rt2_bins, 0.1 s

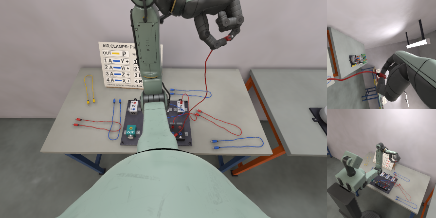R 485 -186 574, -46 -59 -66, 47 -79 38, 1, tips 22 41 128, 25 68 130, 8 54 76, -13 52 68. Base. Head 0 56. Camera 101 0 811, 56 0 -83, 0 -100 0

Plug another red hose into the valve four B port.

0 128 128 140 127 128 128 255 128 128 128 128 128 128 128 128 128 128 128 128 128 128 128 128 128
